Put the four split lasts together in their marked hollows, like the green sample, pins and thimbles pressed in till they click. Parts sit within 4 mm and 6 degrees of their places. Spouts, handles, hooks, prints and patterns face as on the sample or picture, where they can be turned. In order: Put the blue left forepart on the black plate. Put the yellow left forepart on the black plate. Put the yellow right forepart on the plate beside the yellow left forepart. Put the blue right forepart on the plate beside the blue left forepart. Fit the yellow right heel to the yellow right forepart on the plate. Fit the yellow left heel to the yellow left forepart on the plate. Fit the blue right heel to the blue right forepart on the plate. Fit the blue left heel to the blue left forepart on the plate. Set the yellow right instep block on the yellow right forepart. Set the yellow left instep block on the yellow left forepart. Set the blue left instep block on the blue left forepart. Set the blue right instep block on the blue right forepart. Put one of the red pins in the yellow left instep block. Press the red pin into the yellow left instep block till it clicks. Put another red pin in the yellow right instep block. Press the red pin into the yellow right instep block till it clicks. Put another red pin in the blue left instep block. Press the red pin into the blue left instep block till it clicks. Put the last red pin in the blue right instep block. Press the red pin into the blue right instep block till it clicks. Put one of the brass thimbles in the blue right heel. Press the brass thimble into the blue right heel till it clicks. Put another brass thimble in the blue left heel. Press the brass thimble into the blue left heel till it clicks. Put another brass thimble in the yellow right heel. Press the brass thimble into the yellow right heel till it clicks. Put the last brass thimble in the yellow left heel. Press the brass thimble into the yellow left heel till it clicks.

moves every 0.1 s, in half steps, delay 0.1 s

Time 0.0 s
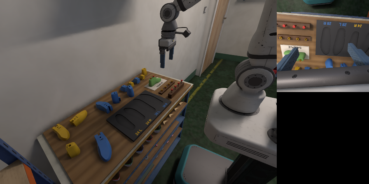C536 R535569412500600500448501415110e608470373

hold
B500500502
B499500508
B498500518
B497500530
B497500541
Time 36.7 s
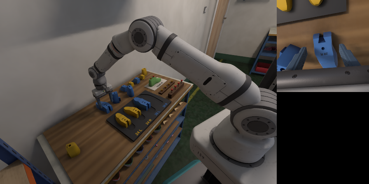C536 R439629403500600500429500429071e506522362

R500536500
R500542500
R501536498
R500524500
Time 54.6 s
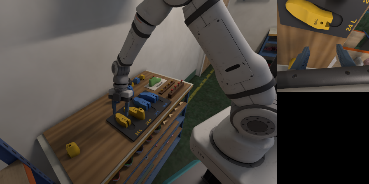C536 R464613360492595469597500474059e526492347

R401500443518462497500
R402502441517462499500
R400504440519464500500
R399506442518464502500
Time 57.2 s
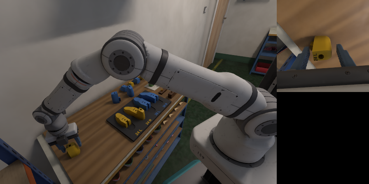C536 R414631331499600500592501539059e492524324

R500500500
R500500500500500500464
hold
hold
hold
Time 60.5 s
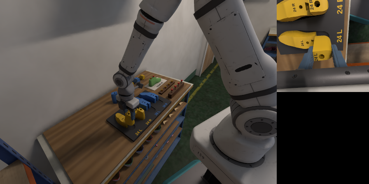C536 R481619363500600500576500435036e531487340

R499510502
R500506500500502500500
R499504502
R497504501
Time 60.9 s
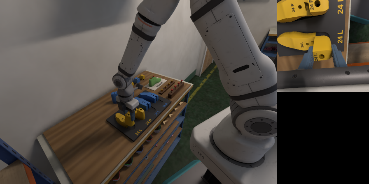C536 R481621363500600500576500435036e530488341

R497504501
R500506500
R500512500
R500514500
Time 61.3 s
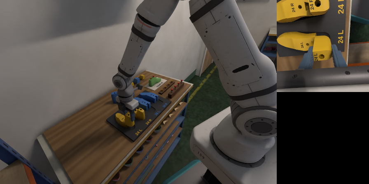C536 R481622363500600500576500435036e529488341

R499514502
R499514502
R499514502
R500512500
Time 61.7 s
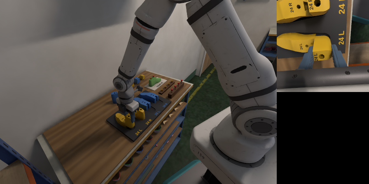C536 R481624363500600500576500435036e527490342

R500512500
R500514500
R500514500
R500514500
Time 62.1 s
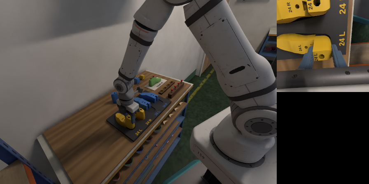C536 R481627363500600500576500435036e526491342

R499514502
R499514502
R500514500
R500512500
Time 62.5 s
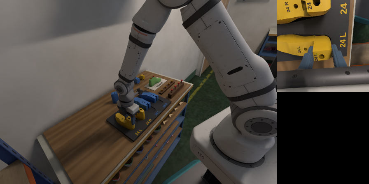C536 R481629363500600500576500435036e525492343

hold
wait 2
R500502500500500500529
hold
R500500500
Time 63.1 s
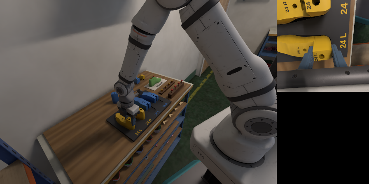C536 R481630363500600500576500435038e524492343

R500498500
R500488500
R500478500
R499462502500502500500
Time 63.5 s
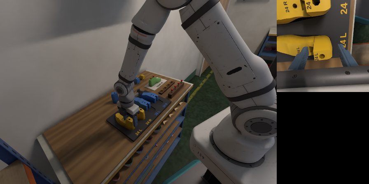C536 R480628363500600500576500435065e526491343

R498452508500506500500
R488452523500522500500
R478462543500540500500
R468472559500556500500
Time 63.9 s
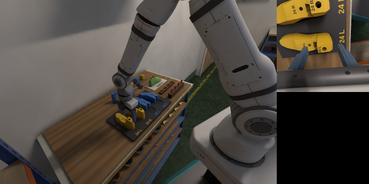C536 R479619367500600500568500426065e530488342

R465478569500566500500
R464482570500570500500
R462484572500572500500
R462490572500572500500
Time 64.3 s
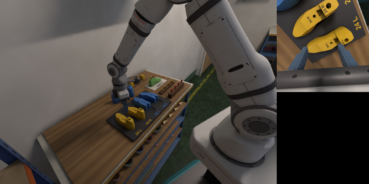C536 R471614381500600500525500403065e528492349

R463492570500570500500
R464494570500570500500
R462496572500570500500
R462500572500570500500
